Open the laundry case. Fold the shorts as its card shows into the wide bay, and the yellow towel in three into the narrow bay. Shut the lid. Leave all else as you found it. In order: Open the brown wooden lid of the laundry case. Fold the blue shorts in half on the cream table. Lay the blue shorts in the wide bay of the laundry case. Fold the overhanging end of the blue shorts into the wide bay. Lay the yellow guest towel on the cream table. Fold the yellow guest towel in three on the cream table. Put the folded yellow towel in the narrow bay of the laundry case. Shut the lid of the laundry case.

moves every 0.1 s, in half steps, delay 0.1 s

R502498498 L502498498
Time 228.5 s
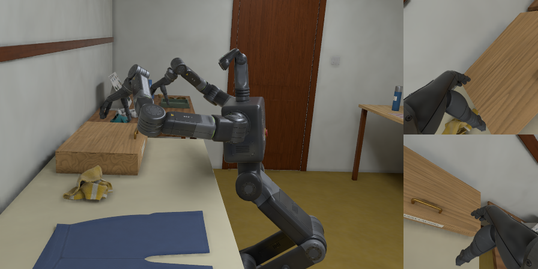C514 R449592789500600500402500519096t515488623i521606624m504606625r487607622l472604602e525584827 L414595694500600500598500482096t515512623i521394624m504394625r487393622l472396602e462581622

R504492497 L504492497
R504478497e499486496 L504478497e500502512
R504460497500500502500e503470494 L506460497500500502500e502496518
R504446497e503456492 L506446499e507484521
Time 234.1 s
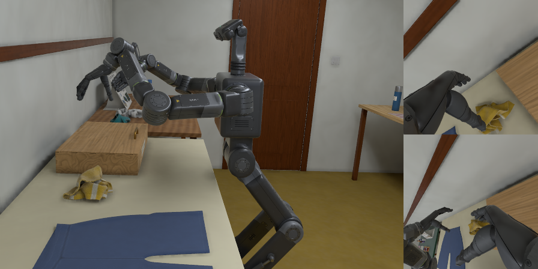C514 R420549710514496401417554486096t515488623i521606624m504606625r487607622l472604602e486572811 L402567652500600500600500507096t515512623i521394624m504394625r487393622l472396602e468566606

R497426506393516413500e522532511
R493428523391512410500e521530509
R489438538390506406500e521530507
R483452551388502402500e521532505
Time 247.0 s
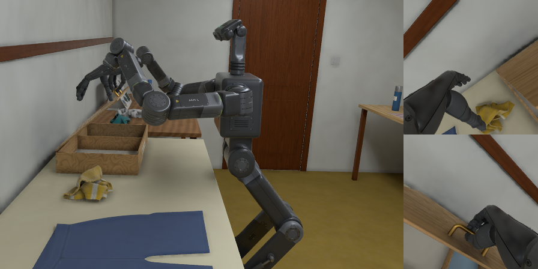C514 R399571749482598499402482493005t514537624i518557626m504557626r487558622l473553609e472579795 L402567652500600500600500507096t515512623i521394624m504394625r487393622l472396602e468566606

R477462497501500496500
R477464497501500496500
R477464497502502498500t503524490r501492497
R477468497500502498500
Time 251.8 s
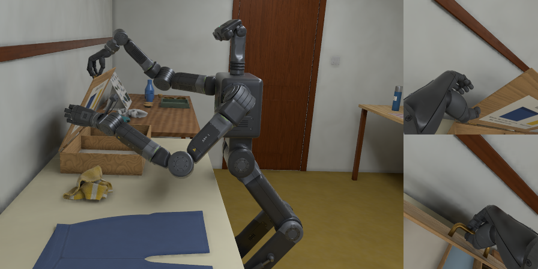C514 R378557747495600500400495493003t515538624i520556626m504556625r488557622l473553609e460558776 L382586662461514591588534533046t515484624i521423625m504422625r488422622l473420609e493620610

L489516506530500514500
L487516506530500514500
L487516508530500514500
L489514510530500514500
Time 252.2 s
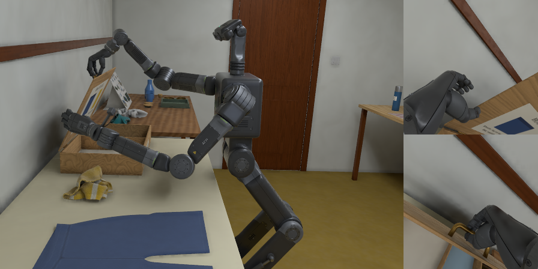C514 R378557747495600500400495493003t515538624i520556626m504556625r488557622l473553609e460558776 L378589663460491591585535540046t515484624i521423625m504422625r488422622l473420609e493624624

L489516510532500514500
L489516510530500514500e479486571
L491510507524500511500e481482541
L498502500
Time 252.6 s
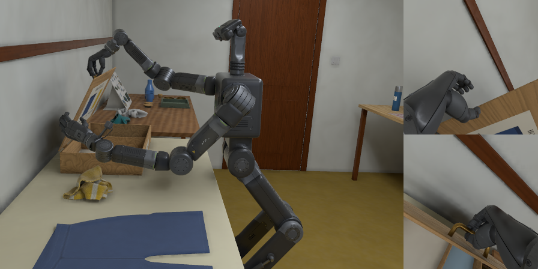C514 R378557747495600500400495493003t515538624i520556626m504556625r488557622l473553609e459558776 L375592665462469587582533547046t515484624i521423625m504422625r488422622l473420609e490623639

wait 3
L504496497
hold
L505494495
L507492495
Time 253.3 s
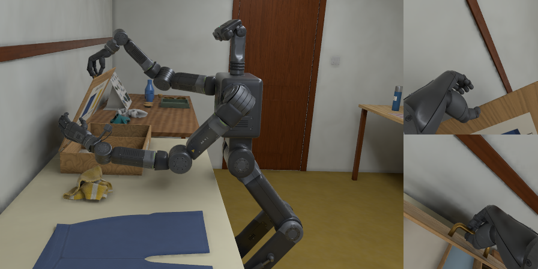C514 R378557748495600500400495493003t515538624i520556626m504556625r488557622l473553609e459558776 L375592665463468587582533547046t515484624i521423625m504422625r488422622l473420609e490623639

hold
hold
hold
L503496510t500495500i500504500m500504500r500505500l500504500
L503496522e495496505
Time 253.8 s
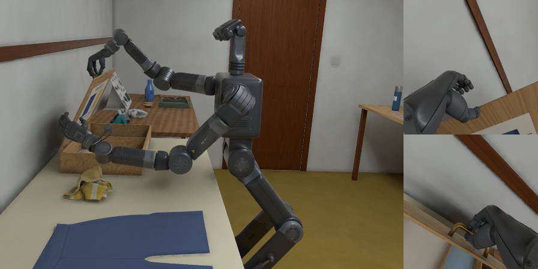C514 R378557747495600500400495493003t515538624i520556626m504556625r488557622l473553609e459558776 L376591665463468587582533547046t515484624i521423625m504422625r488422622l473420609e490623640

L502496530i500504500m500504500l500504500e494494503
L502498528t500496500m500501500e492494501
L502496528502500502500t501486498i500507499m500503500e492492503
L502496528t500499500i500501500m500500501e493492505
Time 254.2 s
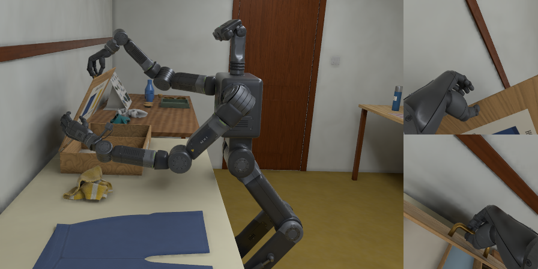C514 R378557748495600500400495493003t515538624i520556626m504556625r488557622l473553609e459558776 L375591671463467587582533547036t516478624i521428625m504427625r488427622l473425609e489622640

L502496528t499503500i500499500m500501500e491492505
L502498530t499507501e491492507
L502498528e491492507
L502496526e491490507
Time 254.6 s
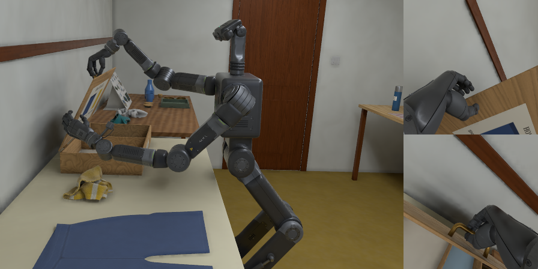C514 R378557748495600500400495493003t515538624i520556626m504556625r488557622l473553609e459558776 L375592678463467587581533548035t515478624i521428625m504428625r488427622l473425609e488621641

L502496516e493492505
Rt504523490r501492496
hold
hold
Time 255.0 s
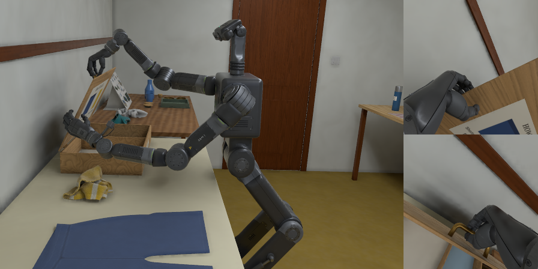C514 R378557748495600500400495493003t515537624i520556626m504556625r488557622l473553609e459558776 L374592681463467587581533548035t515478624i521428625m504428625r488427622l473425609e488621642

L506496497498500500500t500495500i500504500m500505500r500506500l500505500
Lt500490500i500510500m500510500r500511500l500511500
Lt500495499i500501500m500501500r500505500l500505500
Lt502482495i500508498m500503499r500504500l500504500
Lt500498500i500503500m500503500r500503500l500503500
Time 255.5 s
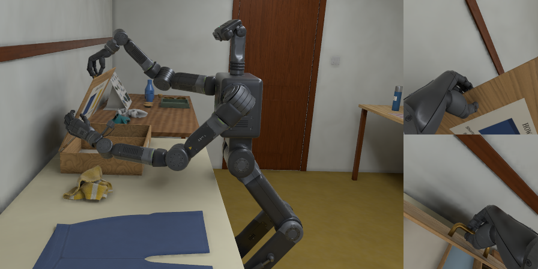C514 R378557748495600500400495493003t515538624i520556626m504556625r488557621l473553609e459558776 L374592681463468587581533547022t515471624i521433625m504433625r488435622l472432609e488621641

Li500502501m500504501
Lt499509502i500501501m500503501
Lt500493498i500504499m500502499
R506496497t503519493i500487495m500495497r500494497 Lt500500501i500502500m500502500
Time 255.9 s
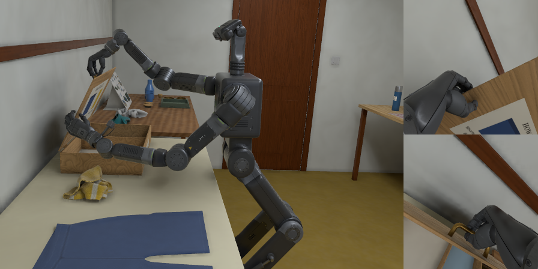C514 R378557748495600500400495493003t515538624i520556626m504556625r488557621l473553609e459558776 L374592681463468587581533547018t515470624i521437625m504437625r488438622l472436609e488621641

Rt501507498i500495498m500498499r500498499 Lt501494498i500503499m500502499
R504498497t500499500i500501500m500501500r500501500 Lt502485495i500508498m500505499r500505500l500505500
Rt500499500i499502500m500501500l500502500 Lt503476490i499513495m500508497l500504500
Rt500499500i499502500m500502500r500502500l500503500 Lt502481493i499509497m500506498r500505500l500505500
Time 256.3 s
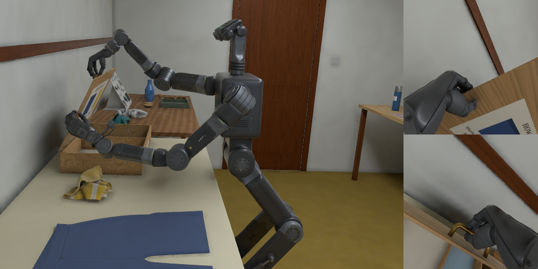C514 R378557748494600500400494493006t515536624i520557626m504558626r487558622l473553609e459559776 L375592681463468587581534547005t516463622i521444624m504441624r488440622l472438610e488621641

R502500498t500498500i500502500m500502500r500502500l500503500 Lt501490497i500504499m500502500r500503500l501503499
Rt500495500i500505500m500505500r500505500l500506500 Lt500498500i500499501m500498501
Rt500494500i501507500m500506500r500506500l500508500 Lt500500501i500498501
Ri501505500m500504500r500504500 Lt500501501i500498501l500501500
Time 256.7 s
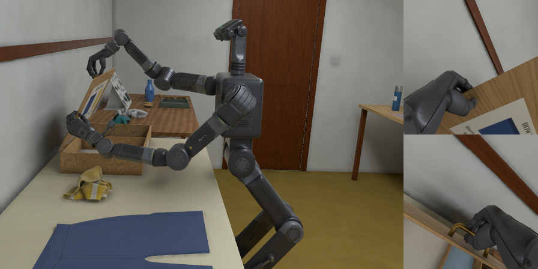C514 R378557748495600500400495493014t515532624i520561626m504561626r487562622l473558609e459559776 L375592681463467587581534547005t515463623i521444624m504443624r488443622l472439609e488621641

Rt500498500i501502499l500507500 Lt500501500i500498500m500499500r500502499
Rl500505500 Lt500501500i500498501m500499501
Lt500501500
Lt500501500i500498500l500501500
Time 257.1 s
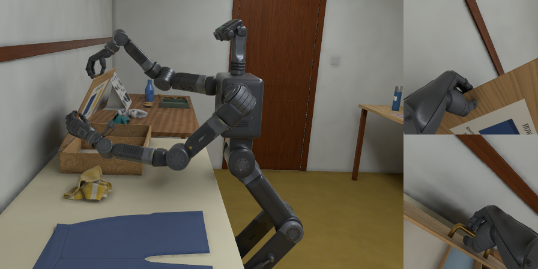C514 R378557747495600500400495493020t515529624i521564625m504564626r487565622l473566609e459559776 L375592681463467587581534547011t515467624i521441625m504441625r487445621l472439609e488621641

Lm500499500
hold
Li500499501m500498500r500493500l500496500
Lt500499500
hold
